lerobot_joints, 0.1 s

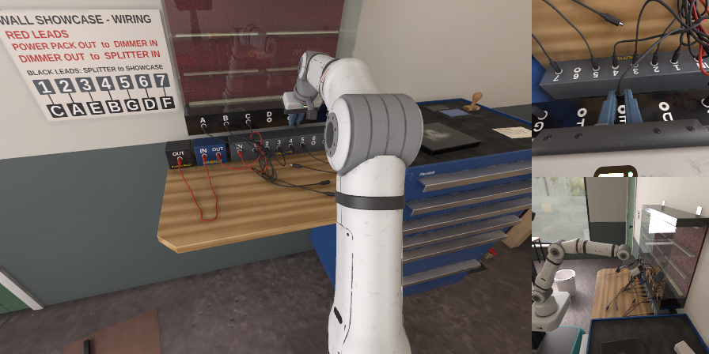R joints 5 26 69 8 55 -15, 751 -40 159, 51 6 -86, -12 99 0, 12. Torso joints 283. Base. Camera 11 140 480, 80 -9 -59, -11 -99 0
{"j1.pos": 5.3, "j2.pos": 25.9, "j3.pos": 69.2, "j4.pos": 7.8, "j5.pos": 55.1, "j6.pos": -15.2, "grip.pos": 11, "t1.pos": 283.1, "forward.pos": 0.0, "left.pos": 0.0, "turn_left.pos": 0.0}

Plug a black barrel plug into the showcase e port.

{"j1.pos": 5.1, "j2.pos": 26.7, "j3.pos": 67.8, "j4.pos": 7.6, "j5.pos": 55.6, "j6.pos": -14.8, "grip.pos": 0, "t1.pos": 283.1, "forward.pos": -0.1, "left.pos": 0.0, "turn_left.pos": 0.0}
